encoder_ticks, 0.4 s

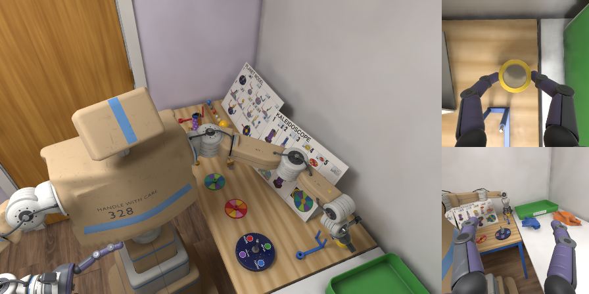R joints 28 67 -7 144 -32 11 -165, 325 -124 383, 33 94 -7, 92 -34 -21, 126, tips 0 -74 146, 0 74 147. L joints 80 52 -89 48 -72 -29 -102, 440 651 45, 6 50 -86, 99 -11 0, 50, tips 0 33 145, 0 -34 146. Torso joints 468. Base. Camera 685 -64 1098, -61 37 -70, 50 87 2
2362,2807,1971,3690,1679,2172,169,126,0,-74,146,0,74,147,2954,2638,1033,2595,1224,1713,893,50,0,33,145,0,-34,146,468,0,0,2048

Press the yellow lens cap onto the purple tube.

2362,2807,1971,3690,1679,2173,169,126,0,-74,146,0,74,147,2962,2639,1035,2597,1212,1712,894,35,0,5,137,0,7,130,468,0,0,2048
